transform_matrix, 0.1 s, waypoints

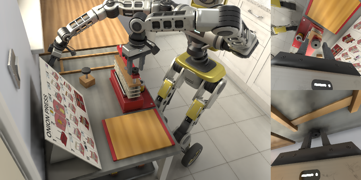R 591 -574 19, 41 -28 -87, 55 83 0, 30. L 453 -27 236, 0 0 -100, 99 -12 0, 47. Base. Camera 990 494 801, -54 -51 -67, -73 68 6
right matrix: -0.722 0.554 0.415 0.591 0.480 0.833 -0.276 -0.574 -0.498 0.000 -0.867 0.019; gripper: 0.030
left matrix: 0.116 0.993 0.000 0.453 0.993 -0.116 0.000 -0.027 0.000 0.000 -1.000 0.236; gripper: 0.047
base: 0.000 0.000 0.000

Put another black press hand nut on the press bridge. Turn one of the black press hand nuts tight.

right matrix: -0.721 0.555 0.415 0.576 0.482 0.832 -0.275 -0.557 -0.498 0.001 -0.867 0.053; gripper: 0.026
left matrix: 0.537 0.844 0.004 0.452 0.844 -0.537 0.002 -0.027 0.004 0.002 -1.000 0.236; gripper: 0.028
